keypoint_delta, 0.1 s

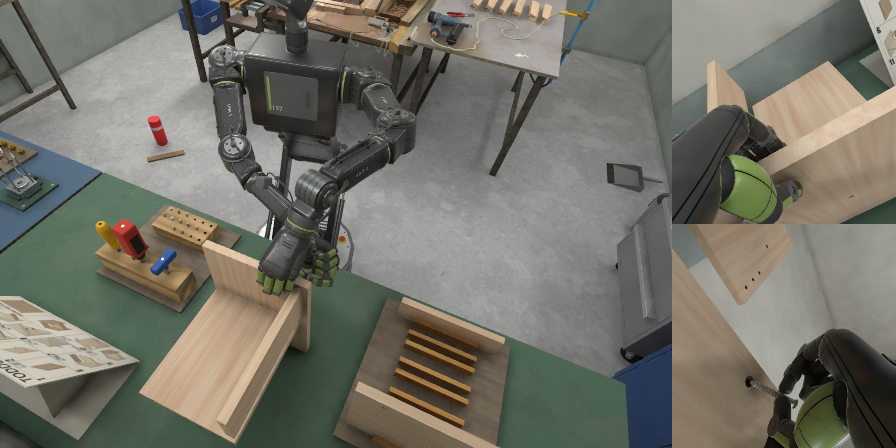R -21 686 412, -36 -50 -79, 91 2 -42, 0, tips 18 36 106, 19 54 108, 7 44 68, -10 42 60, -21 40 54. L -100 691 414, -19 98 2, 40 6 92, 11, tips 16 -32 123, 20 -58 125, 3 -58 124, -13 -59 121, -27 -58 110. Base. Camera 1778, 4 77 64, 100 -6 0

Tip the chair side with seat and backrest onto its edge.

R500504498t500502499i500498499m500500500r500500500l500500500 L502505499498499493506501512t504455474i500527485m502517491r501508496l501505499 B500500500
